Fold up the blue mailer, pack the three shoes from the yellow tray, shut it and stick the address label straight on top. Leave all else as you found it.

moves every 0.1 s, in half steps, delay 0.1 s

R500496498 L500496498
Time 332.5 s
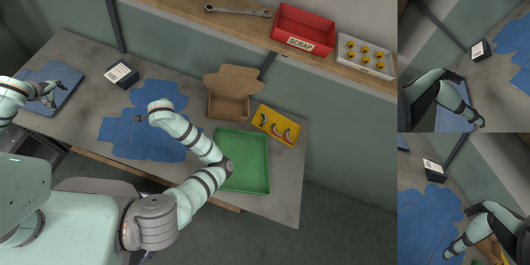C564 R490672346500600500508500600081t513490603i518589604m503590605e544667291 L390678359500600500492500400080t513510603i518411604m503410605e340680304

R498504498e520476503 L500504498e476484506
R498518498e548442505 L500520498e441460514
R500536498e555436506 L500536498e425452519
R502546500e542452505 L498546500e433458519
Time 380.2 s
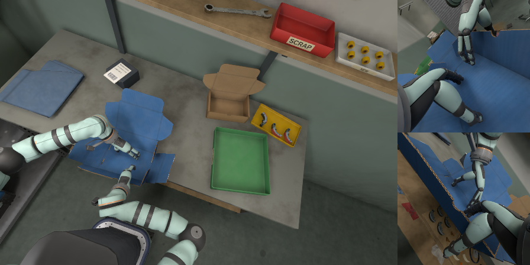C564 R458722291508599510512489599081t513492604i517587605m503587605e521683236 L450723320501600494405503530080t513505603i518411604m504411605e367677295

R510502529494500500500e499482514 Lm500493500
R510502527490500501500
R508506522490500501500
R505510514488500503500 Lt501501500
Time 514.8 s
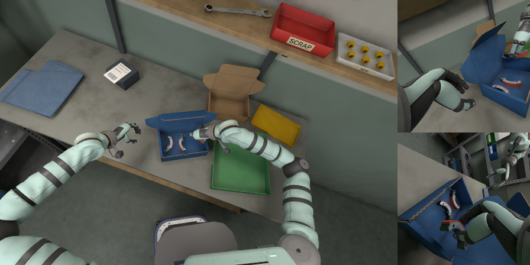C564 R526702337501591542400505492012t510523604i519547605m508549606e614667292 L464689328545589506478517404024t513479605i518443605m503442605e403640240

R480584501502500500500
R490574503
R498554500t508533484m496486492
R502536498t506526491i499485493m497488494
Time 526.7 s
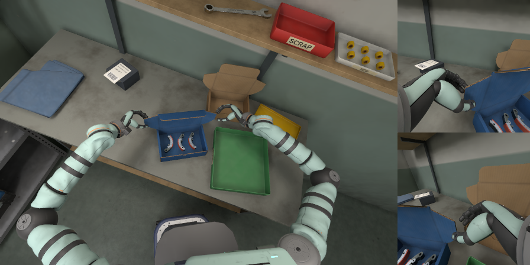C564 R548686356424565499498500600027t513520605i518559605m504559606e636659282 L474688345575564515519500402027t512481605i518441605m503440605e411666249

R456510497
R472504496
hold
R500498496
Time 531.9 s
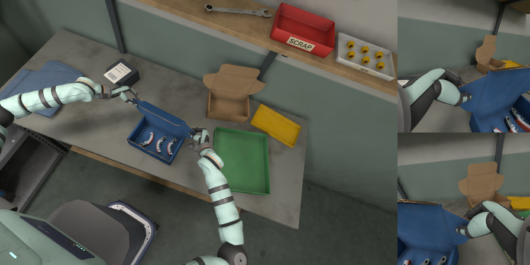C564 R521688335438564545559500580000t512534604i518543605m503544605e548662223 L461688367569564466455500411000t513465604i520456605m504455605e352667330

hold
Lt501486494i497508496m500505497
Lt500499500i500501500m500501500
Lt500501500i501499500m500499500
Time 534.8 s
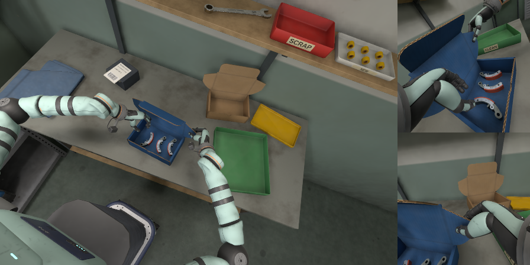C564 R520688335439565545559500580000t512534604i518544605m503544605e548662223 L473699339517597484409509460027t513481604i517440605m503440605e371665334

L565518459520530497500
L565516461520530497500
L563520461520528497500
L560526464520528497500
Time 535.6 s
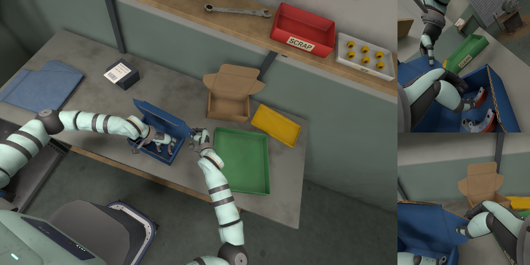C564 R521688335439564545559500580000t512534604i518543605m503544605e548662223 L497716326517598502402517500027t513481604i517440605m503440605e393676328

L496538498500502500500
L486516503
L480502505
Rt504525487m501492496 L476498508
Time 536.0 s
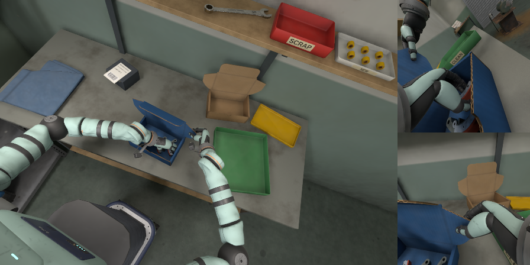C564 R521688335438564545559500580000t512534604i518544605m503544605e548662223 L495721326517598502402517501028t513481604i517440605m503440605e391678327

L477480510500498500500
L481448509496492502500t500501500
L477430512490486503500
L465436520486480505500
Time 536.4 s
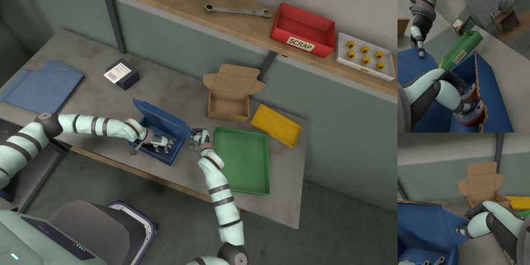C564 R521688335438564545559500580000t512534604i518544605m503544605e548662223 L491713329516599499401516495028t513481604i517440605m504440605e387674330

L454446527482474507500
L448452530480472507500
L444458532480472503500
L442468536478472498500
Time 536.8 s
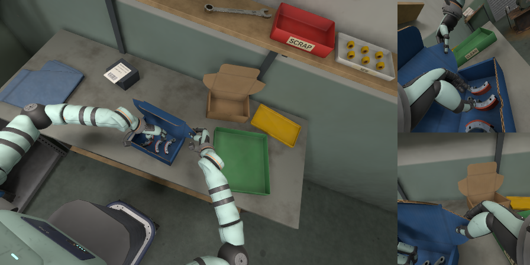C564 R521688335438564545559500580000t512534604i518544605m503544605e548662223 L481703334513599490404510476028t513481604i517440605m504440605e378667334

L441476538477474494500
L440480536475476492500
L440480536475476492500
L438480536477474492500
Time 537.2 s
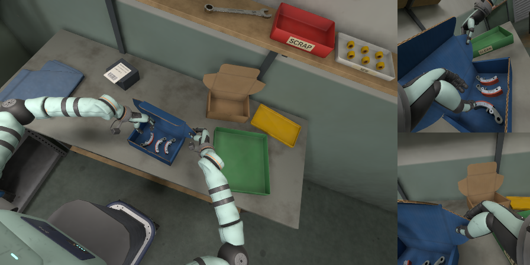C564 R521688335439565545559500580000t512534604i518544605m503544605e548662223 L469699342521595476411509456028t513481604i517440605m504440605e364665333

L438482536477474492500
L440480536477476492500
L447480538477476490500
L455480541479476487500
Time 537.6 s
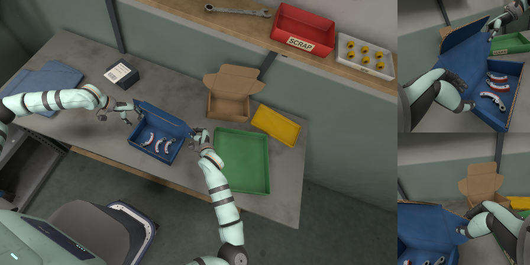C564 R521688335439565545559500580000t512534604i518544605m503544605e548662223 L457694350533588465422505438028t513481604i517440605m504440605e351662331

L459482543479474487500
L461482545481474485500
L469480542483474485500
L481480541485474483500
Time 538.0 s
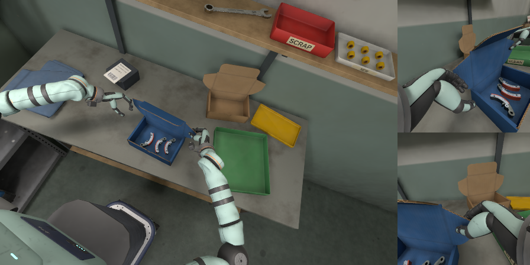C564 R520688335439565545559500580000t512534604i518544605m503544605e548662223 L448690362551576460437501422028t513481604i517440605m504440605e344661328

L497480540487472483500
L511482539487472483500
L516484529491476487500
L509490511497488492500
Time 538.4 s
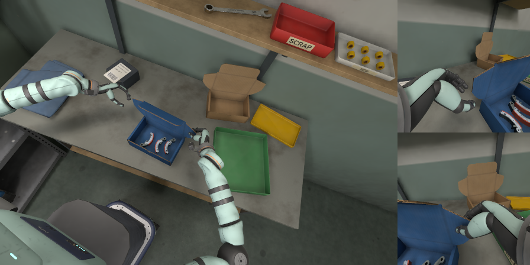C564 R520688335439565545559500580000t512534604i518544605m503544605e548662223 L450686370567565465454499411028t513481604i517440605m504440605e345662328

L502494500
hold
hold
L519502489
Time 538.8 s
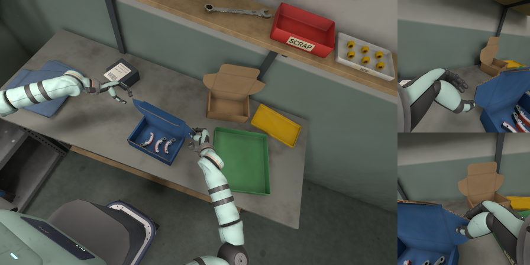C564 R520688335439565545559500580000t512534604i518544605m503544605e548662223 L450686371568564466455500411028t513481604i517440605m504440605e345662328

L539506479500502500500
L544506477500504500500
L541506479500504500500
L525502486
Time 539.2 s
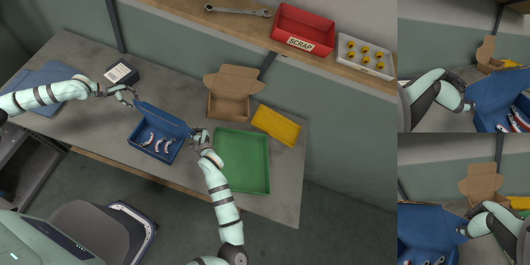C564 R520688335439565545559500580000t512534604i518544605m503544605e548662223 L459688367568564464453500412028t513481604i517440605m504440605e351665330

L508498493
hold
Lt500497500i500502500m500503500
Lt500495500i500504500m500505500
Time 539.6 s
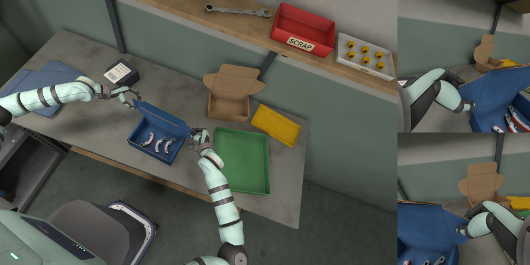C564 R520688335439565545559500580000t512534604i518544605m503544605e548662223 L460688366568564464453500412027t513481604i517440605m504441605e352665330

Lt500495500i500504500m500505500
Lt500495500i500504500m500506500
Lt500496500i500504500m500506500
Lt500496500i500504500m500506500
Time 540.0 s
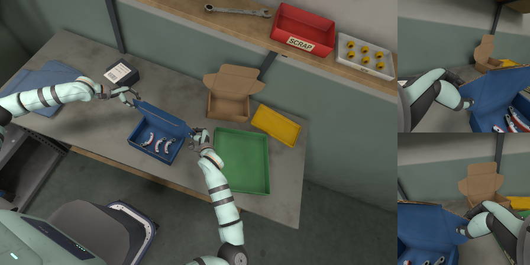C564 R520688335439565545559500580000t512534604i518544605m503544605e548662223 L460688366568564464453500412014t513474604i517446605m504449606e352665330

Lt500496500i500504500m500506500
Lt500496500i500504500m500506500
Lt500496500i500505500m500506500
Lt500495500i500505500m500505499
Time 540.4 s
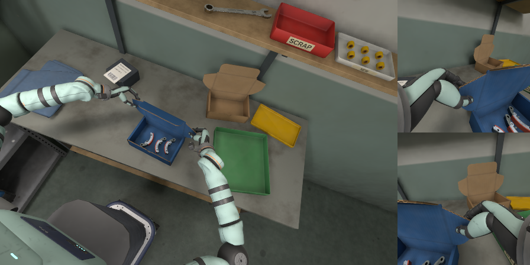C564 R520688335439565545559500580000t512534604i518544605m503544605e548662223 L460688366568564464453500412005t513470605i517450605m503454606e352665330

Lt500495500i500505500m500500499
Lt500495500i500505500
Lt500499499m500502499
Ri498481490m501491495 Lt501490496i500506497m500507498
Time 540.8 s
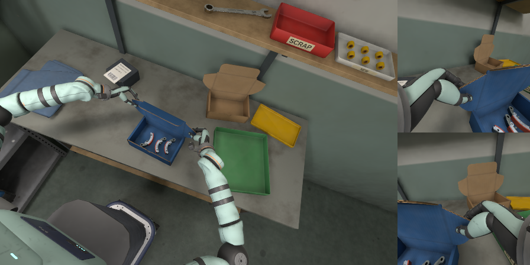C564 R520688335439565545559500580000t512534604i518544605m503544605e548662223 L460688366568564464453500412001t513467605i517454606m503454606e352665330

Lt502481491i499512494m501510496
Lt503474487i499516492m501511495
Li499515492
hold
Lm500510494
hold
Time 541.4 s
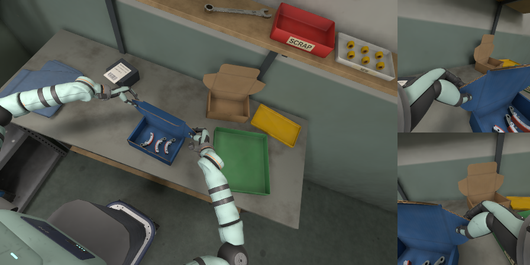C564 R520688335439565545559500580000t512534604i518543605m502544605e548662223 L460688366568564464453500412000t514466604i518457604m506457605e352665330

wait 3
L500494496
hold
hold
Rt503525487m502490494 L498496494500486502500
L497498492500470502500
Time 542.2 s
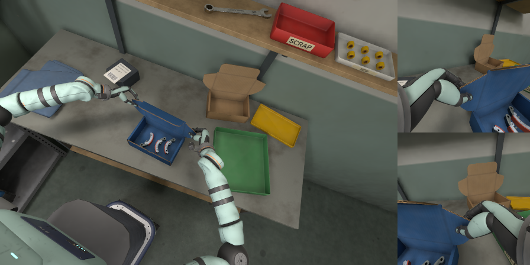C564 R520688335439565545559500580000t512534604i518543605m502544605e548662223 L460688366568564465454500411000t514466604i518457604m507457605e351664330

L497498490500464500500t503475487i498513493m497511494
R498498496500502500500 L497496490500462498500
R498500494500516500500 L497498490500462500500
R497500492500530500500 L497498490500462500500
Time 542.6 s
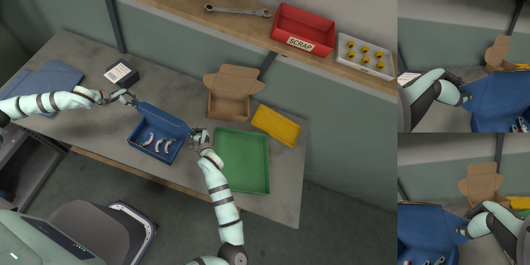C564 R520688335440565547561500579000t512534604i518543605m501544604e548663222 L460688365575565484479500402000t513466604i520457604m505455606e351669329

R497502490500538500500 L497498488500462500500
R497502490500538500500 L497500486500462500500
R497502490500538500500 L497500484500462500500t505476488i496512494m499514492
R495502488500540500500i498484492m503490495 L497500484500464500500
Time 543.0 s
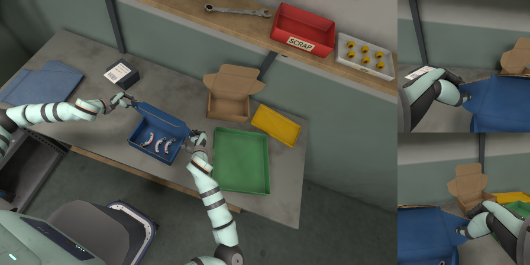C564 R520688333456564563582500558000t511533604i518541605m501544604e546670223 L459688363576565508511500401000t513465604i520457604m505454607e356676328

R493502486500540500500 L497500482500464500500e545544489
R493504486500540500500 L497500480500462500500e558566476
R489504487500540500500 L498500476500462500500e572582463
R483504483500540500500e452564533 L500502474500462500500t507477488m501517490e581586448
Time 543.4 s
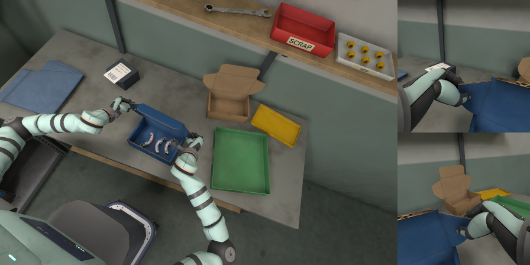C564 R518688331473564572594500535000t511533604i518541605m502546606e541677228 L458689360572564527535500406000t511465603i519457604m504453607e367689323

R477506482502536500500e436582531 L504504470502466496500e578578440
R473508482506534500500e430580525 L507506463505470492500e564566437
R465510482516526501500e433574511 L513508461511478483500e544552443
R459510485526518502500e437568494 L517508461515484479500t509477489e525542450
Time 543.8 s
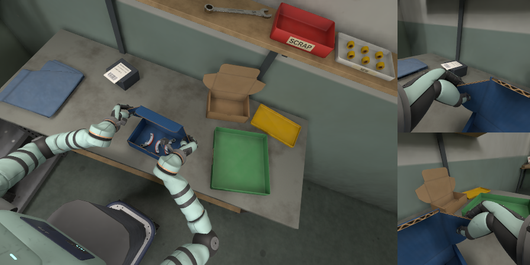C564 R514689328493560579600499510000t511534604i518542605m502546606e528693232 L458689354567559545556500417000t511465603i519457604m502453607e380704310

R461510489528510504500e449556488 L518508467515492479500e511530459
R466508494526506502500t504526487i498481490e461542487 L518504475513498481500i497514493m502513493e504524468
R470506498520502501500e469530490 L517504479511500485500e504518476
R472508498514500501500e473522492 L515504479507500487500t504475488m502510495e503514480
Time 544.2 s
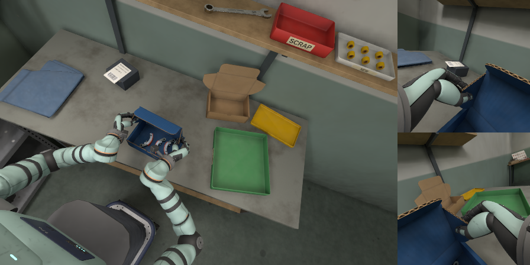C564 R508691326499543591600499501000t514533604i518545606m502543604e519703229 L461691349571543556562501422000t516467604i520455605m502457605e381710302

R473514492512500501500e473526484 L508512475507500487500e496516472
R477522486512500501500i498480490m502492496e470530474 L502518474507502489500e489520465
R479528481512500503500e472532466 L500524474505502490500e485522463
R481532483512498503500e471530464 L498528474505502490500t503476488i496517492m502513493e485522461
